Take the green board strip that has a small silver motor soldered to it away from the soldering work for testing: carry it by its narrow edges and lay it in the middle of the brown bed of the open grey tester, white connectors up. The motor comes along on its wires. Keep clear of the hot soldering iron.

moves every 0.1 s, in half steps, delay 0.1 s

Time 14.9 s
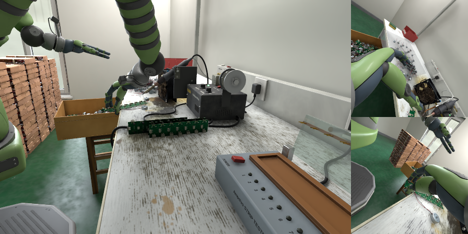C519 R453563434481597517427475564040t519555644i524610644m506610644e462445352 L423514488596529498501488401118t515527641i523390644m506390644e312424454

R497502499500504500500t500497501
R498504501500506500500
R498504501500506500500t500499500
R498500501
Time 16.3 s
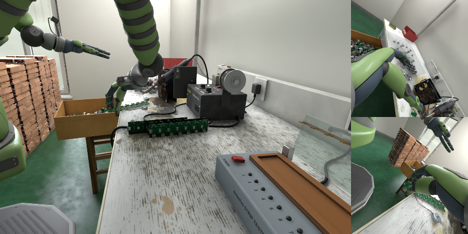C519 R452564434481597517429474566033t518548645i524598644m506596643e462445352 L423514488596529498501488401118t515527641i523390644m506390644e312424454

Rt498506499i499488500m500487499
Rt497510498i499489500m501487499
Rt495510497
R503500498499502498500
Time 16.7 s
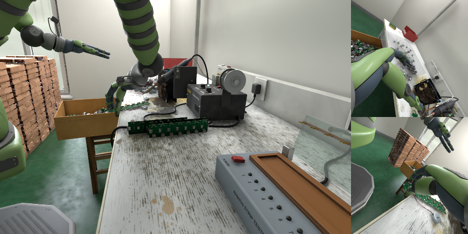C519 R452563434481597517429474566032t519546646i523594645m506592644e462445352 L423514488596529498501488401118t515527641i523390644m506390644e312424454

hold
hold
hold
R503496496
R499492494
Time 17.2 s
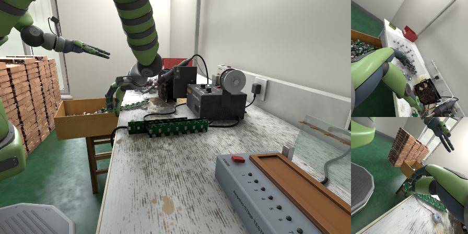C519 R452564434481597517430475566032t517546645i523594645m507593644e462445352 L423514488596529498501488401118t515527641i523390644m506390644e312424454

R492488486500502500500
R486484476500506500500
R480486463500510500500
R475486455500514500500
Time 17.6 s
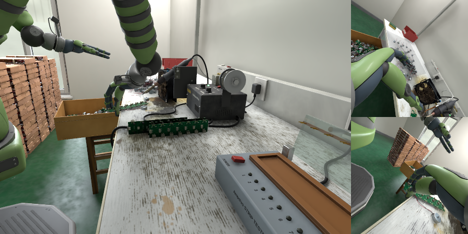C519 R451562432482597517430475567033t514544645i523592645m507592644e460443351 L423514488596529498501488401118t515527641i523390644m506390644e312424454

R475484450500516500500
R481478449500518500500
R494464448500524500500
R509450449500530500500
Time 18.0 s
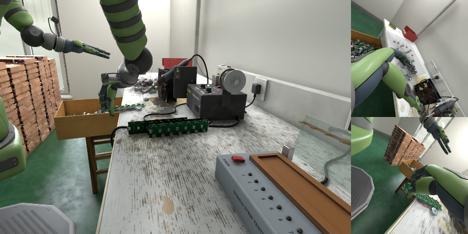C519 R447560424483597519437475573033t512543645i523592645m507591644e452437345 L423514488596529498501488401118t515527641i523390644m506390644e312424454

R521434452500536500500
R528426452500538500500t508511498i500500498m498503500
R533418452500540500500t510509499i501502498m497509501
R535416451500540500500t510507499i501501498m495511500
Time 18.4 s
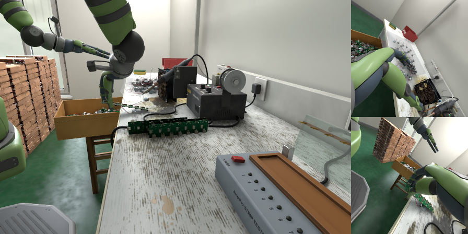C519 R450550416488597522452474584031t514545645i523593644m507588643e435428341 L423514488596529498501488401118t515527641i523390644m506390644e312424454

R536410453500542500500t507504499i501494499m495509500
R536408453500542500500t502505499i500488500m498503500
R534406454500544500500t496506499m502496500
R532408455500542500500
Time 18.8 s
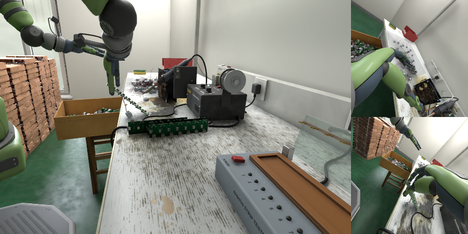C519 R457535408493597525474474593036t523547645i525597642m502600644e413421340 L423514488596529498501488401118t515527641i523390644m506390644e312424454

R525422463500536500500e401490519
R518440471498526501500
R509466483498516501500t499508499i497494502m502497500
Rt499508498i496494502
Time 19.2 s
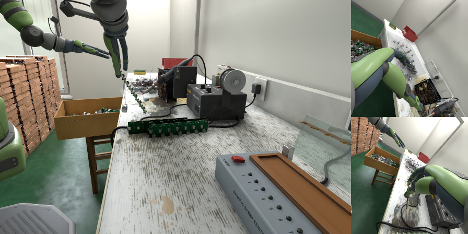C519 R463521401499597526496474596034t518546645i525595643m505595644e395418342 L423514488596529498501488401118t515527641i523390644m506390644e312424454

Rt498507498i496494502
Rt500507498i497490501m500499500
R498498501t502506499i500487500
Rt504506499i502487500
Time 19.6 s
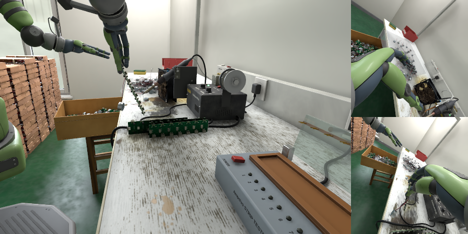C519 R463520400499597525499475597031t515548644i521596645m506592644e393418343 L423514488596529498501488401118t515527641i523390644m506390644e312424454

hold
hold
hold
hold
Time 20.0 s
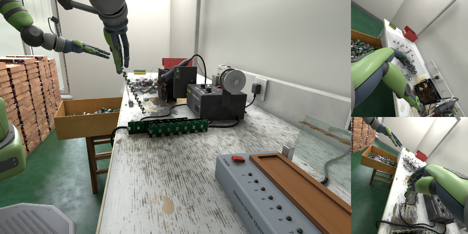C519 R463519400499597525499475597032t518546645i524594645m506592644e393418343 L423514488596529498501488401118t515527641i523390644m506390644e312424454

hold
hold
hold
hold
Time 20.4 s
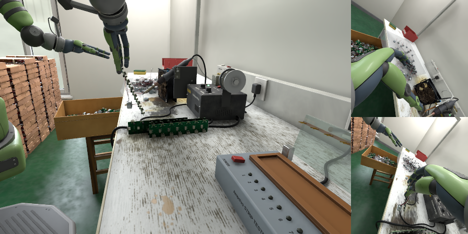C519 R463519400499597525499475597032t518546645i524594645m506592644e393418343 L423514488596529498501488401118t515527641i523390644m506390644e312424454

hold
hold
hold
hold
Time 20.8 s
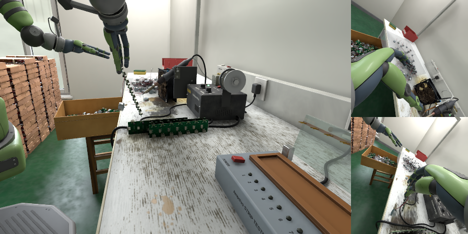C519 R463519400499597525499475597032t518546645i524594645m506592644e393418343 L423514488596529498501488401118t515527641i523390644m506390644e312424454

hold
hold
hold
hold
